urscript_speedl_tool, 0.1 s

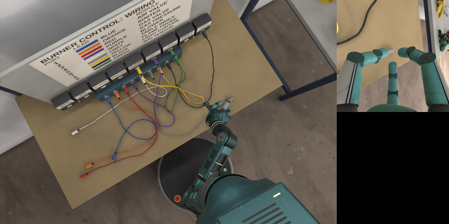R 263 1202 191, 41 60 69, 90 -39 -19, 25, tips 0 -20 152, 18 10 153, -18 10 152. Base. Camera 1281, 0 99 13, 100 0 0

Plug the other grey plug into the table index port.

speedl(in_tool([-0.073, -0.016, 0.035, -0.16, -0.27, 0.17]), a=5)
rq_move(213)
set_thumb([0.000, 0.000, 0.000])
set_index([0.000, 0.000, 0.000])
set_middle([0.000, 0.000, 0.000])
set_base([0.000, 0.000, 0.00])
